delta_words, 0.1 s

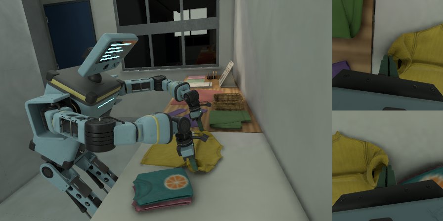R 86 520 771, 27 96 1, -9 3 -100, 2. L 177 520 1163, 25 96 -13, -34 -4 -94, 2. Base. Camera 556, -2 31 95, 100 7 0

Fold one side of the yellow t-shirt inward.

R right 7 up 1 near 11 tipnear 1 ccw 2 tipright 2 close 1 L right 9 up 1 away 4 cw 2 tipright 2 close 2 B500500500
